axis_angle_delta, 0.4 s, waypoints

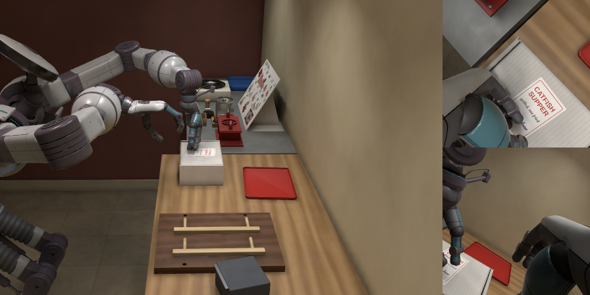R 661 -77 221, 50 1 -87, 87 1 50, 59, tips 22 18 153, 30 98 155, 5 98 154. L 747 56 120, -10 -72 -69, -14 -67 73, 20, tips 22 -38 153, 30 -78 155, 6 -79 155. Base. Camera 739 -1707 866, 6 92 -40, 100 -6 3

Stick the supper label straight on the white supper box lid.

right position: 0.0 0.0 0.0; gripper: 6.0; thumb: 0.0 0.0 0.0; index: 0.0 0.0 0.0; middle: 0.0 0.0 0.0
left position: 0.0 0.7 1.3; rotation: -0.78 0.55 0.28 0.4; gripper: 3.5; thumb: 0.0 0.8 0.0; index: 0.0 -0.7 0.0; middle: -0.1 -1.3 0.1
base: 0.0 0.0 0.0
